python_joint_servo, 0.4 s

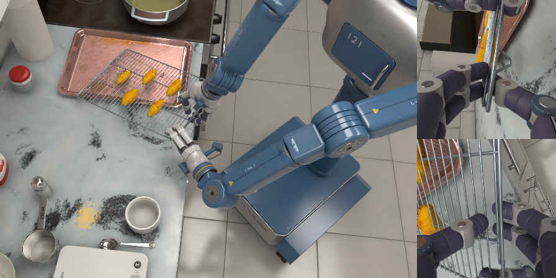R joints 138 -16 116 -31 -15 -66, 513 -238 991, 17 -30 -94, -27 90 -34, 3, tips 0 -7 139, 12 14 146, -12 13 145. L joints 89 -21 43 -89 71 52, 594 -213 997, -13 -97 -20, -8 21 -97, 0, tips 0 4 143, 12 -4 145, -12 -6 146. Torso joints 826. Camera 939 223 1981, -37 -32 -87, -76 64 8
right.servo_j([2.412, -0.276, 2.028, -0.538, -0.266, -1.156])
right.gripper.move(0.003)
right.move_thumb(0.000, -0.007, 0.139)
right.move_index(0.012, 0.014, 0.146)
right.move_middle(-0.012, 0.013, 0.145)
left.servo_j([1.556, -0.375, 0.747, -1.553, 1.246, 0.915])
left.gripper.move(0.000)
left.move_thumb(0.000, 0.004, 0.143)
left.move_index(0.012, -0.004, 0.145)
left.move_middle(-0.012, -0.006, 0.146)
torso.move(0.826)

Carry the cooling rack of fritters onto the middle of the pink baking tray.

right.servo_j([2.410, -0.245, 2.006, -0.432, -0.312, -1.281])
right.gripper.move(0.000)
right.move_thumb(0.000, 0.012, 0.129)
right.move_index(0.012, -0.008, 0.135)
right.move_middle(-0.012, -0.008, 0.135)
left.servo_j([1.556, -0.378, 0.744, -1.548, 1.240, 0.950])
left.move_thumb(0.000, -0.020, 0.128)
left.move_index(0.012, 0.016, 0.134)
left.move_middle(-0.012, 0.021, 0.127)
